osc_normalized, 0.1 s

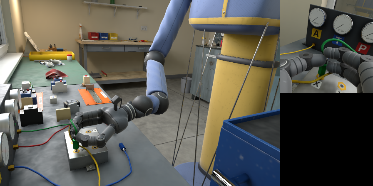R 832 136 90, 97 20 -12, 21 -96 16, 0, tips 0 -12 159, 15 4 161, -15 11 161. Camera 933 647 391, -49 -81 -31, -86 51 5

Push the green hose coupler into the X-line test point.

[-0.002, 0.002, -0.011, 0.000, 0.000, 0.000, 1.00, 0.000, 0.000, 0.000, 0.000, 0.000, 0.000, 0.000, 0.000, 0.000]
